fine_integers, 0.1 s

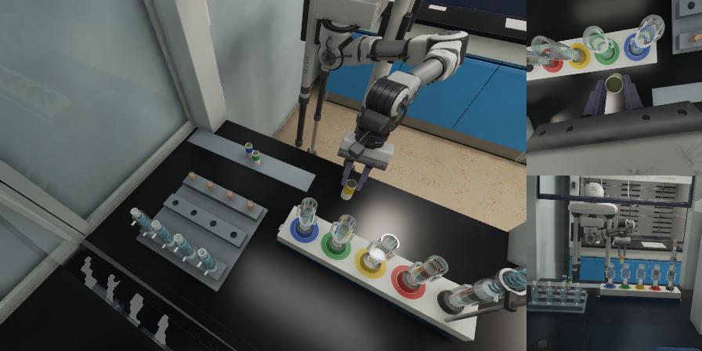R 749 250 293, 34 2 -94, 8 -100 1, 27. Base. Camera 1169 265 862, -47 -32 -82, -51 86 -4
74924,24974,29289,-30854,-1294,-5358,2708,0,0,0

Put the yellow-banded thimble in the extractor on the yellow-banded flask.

77502,29726,31115,-30479,-2707,-5340,2612,-22,7,0
